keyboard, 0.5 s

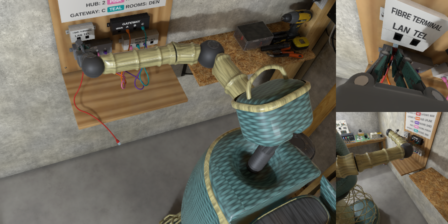R -233 1159 1084, -32 49 81, 93 0 37, 12. Base. Camera 2260, 10 82 56, 99 -12 0

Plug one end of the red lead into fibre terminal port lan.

> a1 f2 w1 i18 j7 x12
